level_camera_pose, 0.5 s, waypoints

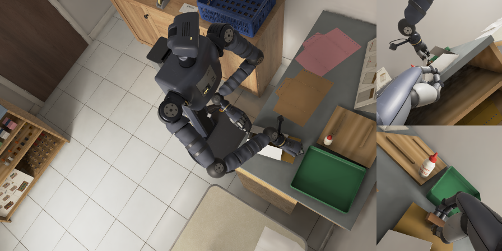R 147 1619 464, 8 100 -4, 92 -8 -39, 15, tips 15 32 124, 24 62 125, 6 61 126, -10 43 56, -22 42 50. L -113 1679 636, 40 82 -42, -57 57 59, 0, tips 32 -78 95, 29 -110 121, 6 -40 64, -10 -37 59, -22 -37 55. Base. Camera 2454, -23 90 37, 97 25 0
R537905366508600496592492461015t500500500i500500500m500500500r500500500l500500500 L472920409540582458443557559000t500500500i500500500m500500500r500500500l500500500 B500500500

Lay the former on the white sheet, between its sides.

R535908367504600498592496462017t500498500i500502500m500502500l501499501 Lt500500501l500500499
